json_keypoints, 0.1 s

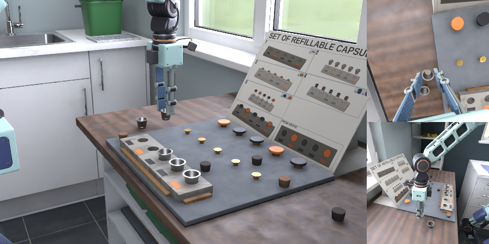R 571 168 65, 0 0 -100, -1 -100 0, 36. Camera -34 -797 424, 53 77 -34, 82 -57 0
{"arm": {"points": [570.4, 168.5, 185.1, 570.8, 196.3, 65.0, 570.5, 140.4, 65.1]}}

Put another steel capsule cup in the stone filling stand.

{"arm": {"points": [552.6, 153.2, 219.1, 552.8, 176.9, 99.0, 552.5, 128.8, 99.1]}}
